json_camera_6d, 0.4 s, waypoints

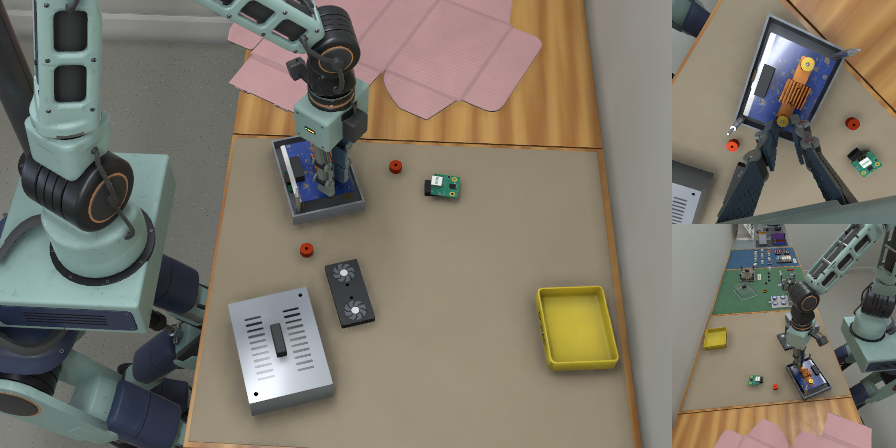R -4 -71 1400, 1 57 82, 61 -66 44, 20. Base. Camera 1176, -1 -57 -82
{"arm": {"position": [-0.004, -0.071, 1.400], "rotation": [-0.791, -0.500, 0.353, 0.612, -0.656, 0.443], "gripper": 0.020}, "base": [0.000, 0.000, 0.000]}

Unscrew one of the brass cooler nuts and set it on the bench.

{"arm": {"position": [-0.011, -0.069, 1.398], "rotation": [0.022, -0.825, 0.565, 1.000, 0.013, -0.021], "gripper": 0.029}, "base": [0.000, 0.000, 0.000]}
